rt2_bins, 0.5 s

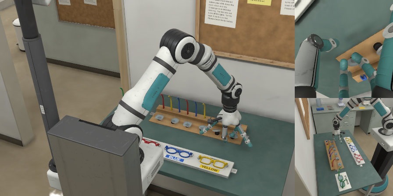R 539 -251 57, -1 -1 -100, 100 -3 -1, 36, tips 0 -28 147, 111 -36 131, 15 20 147, -15 20 147, -112 -36 130. Base. Camera -775 -559 1146, 74 40 -55, 44 -89 -5

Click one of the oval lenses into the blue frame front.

0 149 121 126 128 126 128 209 128 128 127 126 129 130 126 125 127 129 127 127 131 129 129 128 128 128
